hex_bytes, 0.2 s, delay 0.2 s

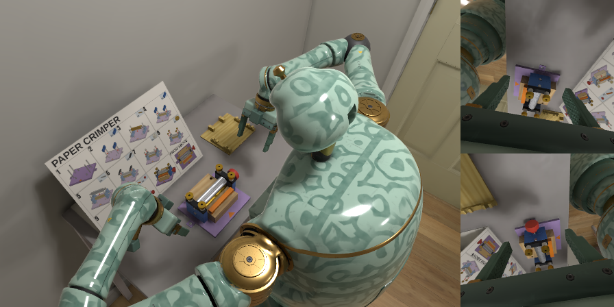R 78 834 729, -24 93 -29, 78 0 -63, 90. L -151 832 443, 23 93 29, -78 0 63, 90. Base. Camera 996, 1 78 63, 100 -1 0

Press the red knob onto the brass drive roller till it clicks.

done
